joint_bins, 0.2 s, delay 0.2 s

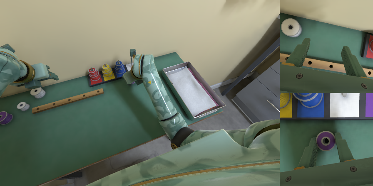R joints 23 -8 -11 106 140 111 141, 534 -123 30, 48 11 -87, 23 -97 0, 34. L joints 51 35 -39 105 71 -111 76, 584 228 119, 50 -1 -87, 0 -100 1, 63. Torso joints 302. Base. Head -20 57. Camera 146 -24 523, 51 -19 -84, -35 -94 0

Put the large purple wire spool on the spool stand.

139 135 127 133 124 149 121 0 128 128 128 128 128 128 128 146 128 128 128 128 128 128
